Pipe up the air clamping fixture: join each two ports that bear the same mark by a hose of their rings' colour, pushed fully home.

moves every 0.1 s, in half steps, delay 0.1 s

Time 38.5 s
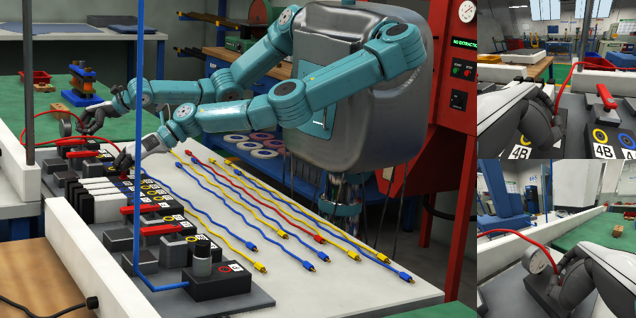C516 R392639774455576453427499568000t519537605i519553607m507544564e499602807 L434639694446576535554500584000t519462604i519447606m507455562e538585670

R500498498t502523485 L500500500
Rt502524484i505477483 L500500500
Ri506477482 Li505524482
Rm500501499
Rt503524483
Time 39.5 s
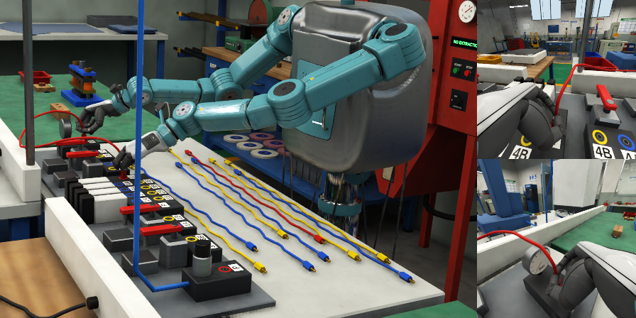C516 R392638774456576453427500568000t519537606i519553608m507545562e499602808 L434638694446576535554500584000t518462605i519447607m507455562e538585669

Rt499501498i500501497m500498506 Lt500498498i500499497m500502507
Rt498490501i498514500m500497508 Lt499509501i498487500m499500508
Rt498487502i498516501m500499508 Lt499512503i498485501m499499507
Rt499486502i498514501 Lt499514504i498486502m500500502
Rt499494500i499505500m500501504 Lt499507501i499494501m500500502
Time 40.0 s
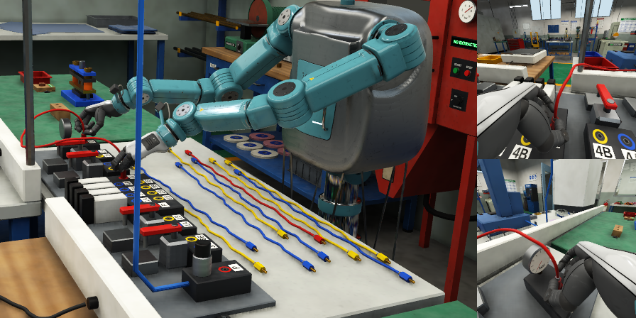C516 R392638773456577453427500568009t517530606i518564607m507543570e499602807 L434639694446576535554499584008t518469606i518436607m506456571e538585669

Rt500499500 Lt500502499i500499500m500501503
Ri500499500 Lt500499499i500501500
Rt500501500i500499500
R501498502 L502498499i500501500
R506490508 L510490494
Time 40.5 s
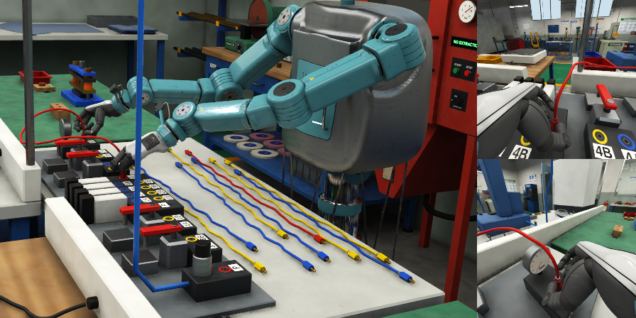C516 R392638773456576453427500568017t517525607i517569607m507544574e499602807 L434639694446576535554500584016t517475606i517431608m506457574e538585669

R515482516 L517482488
R521472522 L523470483e509494447
R522462528 L528462478e511490439
R525452533 L535452476e517488434
R526442537 L539444475500500500500e521486433
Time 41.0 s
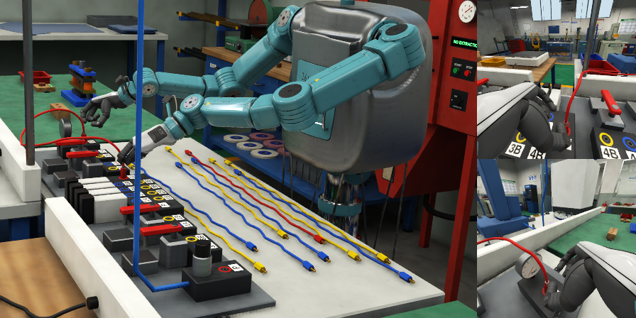C516 R397631779456576453427500569017t517525607i517569607m507544574e502602814 L439632690446576535554500584016t517475607i517431608m506457574e540584658

R528434538e512474557 L545432476e523480434
R530430536500498498500 L553430476498502500500e525478434
R530436530503490495500 L562436468497504495500e532474430
R527450523508480494500 L569450456494508490500e539472425
R523466516510474492500 L572468444493510488500e548472423
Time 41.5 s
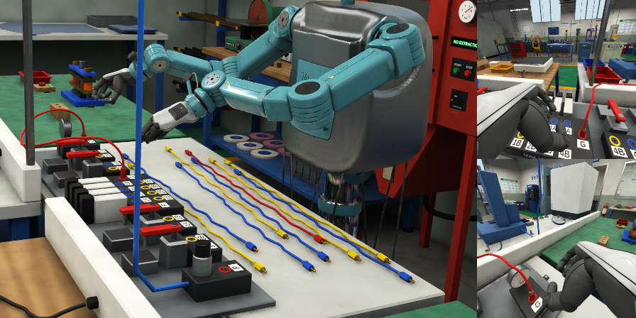C516 R404616787458578453425500567017t517525607i517569607m507544574e505595828 L451616684447577535555501584016t517475607i517431608m506457574e546579641

R522482510513468489500 L573482438489512485500e554474427
R519492505515466489500 L570492435490512483500e555474436
R516498502517466490500 L566498436490514483500e556474442
R515502500518466492500 L561502437487514484500e556474448
R515504500518466494500 L561504437487514484500e557474453
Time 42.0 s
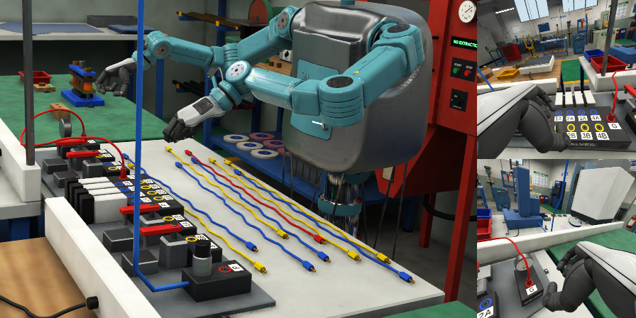C516 R410612789480587455409500541017t517525607i517569607m507544574e505585837 L472611666462587532564500577016t517475606i517431608m506457574e560572623

R513504499518466494500 L559506437487512484500e560476457
R513508497518466494500 L559508439487512486500e559476463
R513512497517468496500 L559512439487512486500
R513516497517468498500 L559516439487514486500
R513520497519466499500 L559520439487514486500
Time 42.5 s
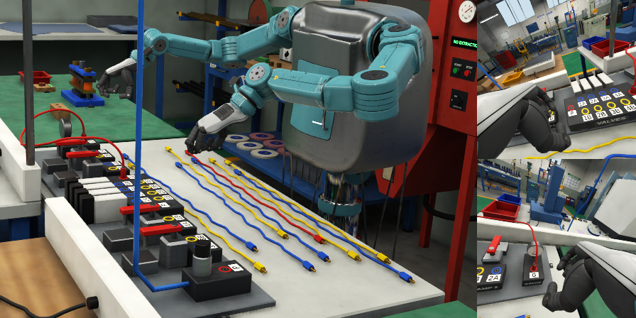C516 R414614789495593465401500514017t517525607i517569607m507544574e504579840 L487613651475593525572501570016t517475606i517431608m506457574e576566612

R513524497519466499500 L557526438487512486500
R513532497518466501500 L557534438486512488500
R513538497518466502500 L557540438485512488500
R514550495518468502500 L556548440485512488500e554494491
R514560495516468504500 L552558441486512490500e547494493
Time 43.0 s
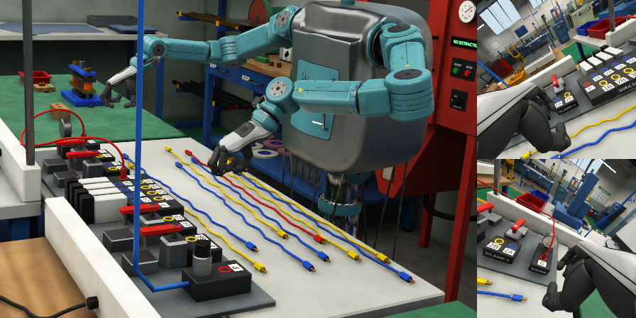C516 R418622789503598483402500481017t517525607i517569607m507544574e503578840 L504622633489598514580500560016t517475606i517431608m506457574e592564607

R512568495515470506500 L549568444486512490500
R511572497515474506500 L546572448488510491500
R509570496513476505500 L541570453489510493500
R509564498511478505500 L535564457489508493500
R505546497507484504500 L526546469491506496500
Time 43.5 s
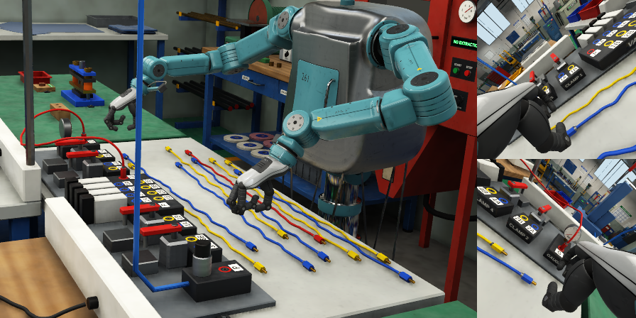C516 R421640789501600496410500457017t517525607i517569607m507544574e504584838 L516640619498600504586500551016t517475606i517431608m506457574e602565606

R502530499505490503500 L517530482495504497500
R502516500 L509516490
R502508500502498500500 L503506495
hold
hold
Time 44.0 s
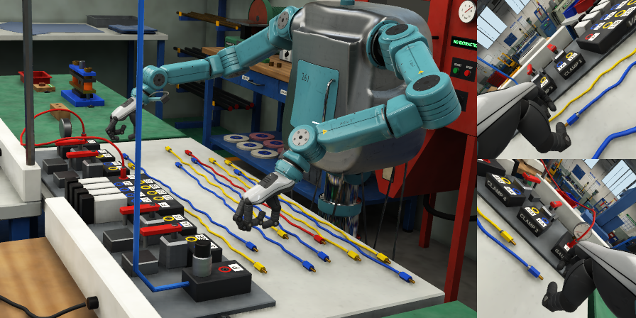C516 R422646789500600500413500451017t517525607i517569607m507544574e504586836 L520646615500600500587500549016t517475606i517431608m506457574e605566607

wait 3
R503514480501500496500t500503500i500499500
R507526465501500494500t501506498i501494498m500500499
R508534461504500493500t500501500i500498500m499500500
R507534471503500495500t500502499i500497499
R504532483t501510496i502491496m500500498
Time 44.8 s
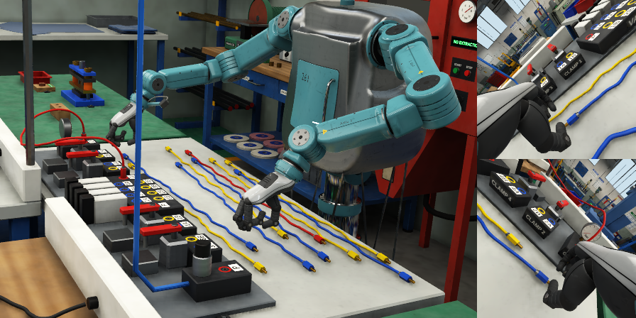C516 R423649784503600501413503451011t517528606i518566607m507544574e503590832 L520646615500600500587500549016t517475607i517431608m506457574e605566607

R503528495t500499500i500499500m501500500
R500520500t501505499i501494499m500500499
R502512500t500495503i499505503m500500502
R509506506
R518502511m500500501
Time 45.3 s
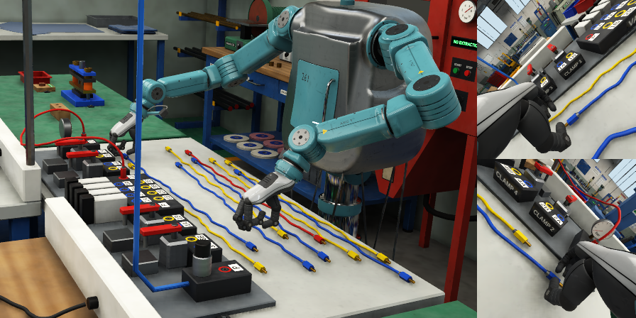C516 R424657781504600502413505451005t518532605i518561606m506543573e503593829 L520646615500600500587500549016t517475606i517431608m506457574e605566607

R521500514
R521500514
R522500512
R524502512
R523500514
